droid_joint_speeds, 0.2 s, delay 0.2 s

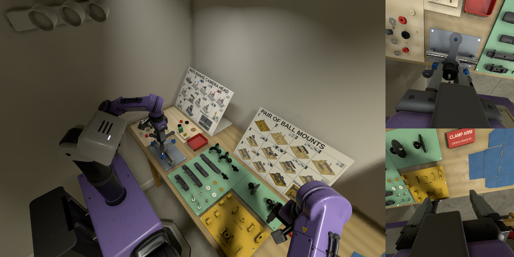R joints 169 68 41 98 56 150 142, 401 -410 228, 0 0 -100, 0 -100 0, 94. L joints 111 68 104 128 -6 -144 122, 342 235 143, 0 1 -100, -1 -100 -1, 33. Torso joints 621. Base. Camera 102 -371 811, 42 57 -70, 79 -61 -2

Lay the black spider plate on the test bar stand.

[0.00, 0.00, 0.00, 0.00, 0.00, 0.00, 0.00, 0.00, 0.00, -0.01, -0.01, 0.00, 0.00, 0.00, 0.00, 0.73, 0.000, 0.000, 0.000, 0.00]
